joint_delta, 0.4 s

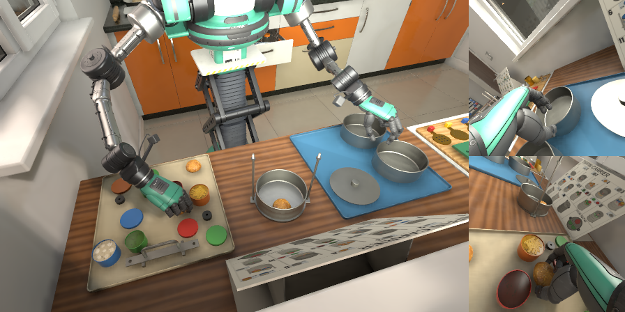R joints 49 60 -54 71 105 -52 -52, 539 -359 21, -6 8 -99, 72 69 2, 29, tips 15 16 125, 15 76 126, 6 44 72, -10 40 65, -21 39 58. L joints 24 31 -23 104 -11 -75 60, 584 295 91, 29 16 -94, -81 -49 -33, 30, tips 15 -24 124, 24 -69 125, 6 -70 125, -10 -40 66, -21 -39 59. Torso joints 254. Base. Camera 987 -325 624, -68 22 -70, 35 94 -5

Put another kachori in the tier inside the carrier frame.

R515544501570491499569497t500502500i500498500m500500500r500500500l500500500 L499500500501500500500501t500501500i500500500m500500500r500500500l500500500 B500500500
